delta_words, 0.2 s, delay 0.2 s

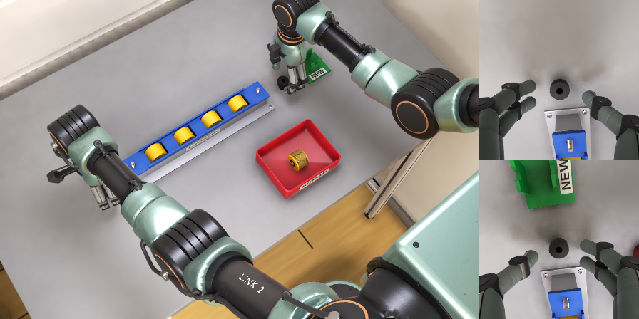R 134 1077 727, 0 100 0, 50 0 -87, 50, tips 0 -34 146, 12 33 147, -12 33 147. L -251 1078 448, 1 100 -1, -43 1 91, 56, tips 0 37 146, 12 -36 146, -12 -36 147. Base. Camera 1127, 3 90 43, 100 -3 0

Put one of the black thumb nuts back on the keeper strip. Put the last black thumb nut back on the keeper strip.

R down 23 away 1 tipaway 0 close 27t500512499i500488499m500489499 L left 1 down 22 away 3 tipaway 1 tipleft 1 close 39t500479500i500521501m500521500 B500500500
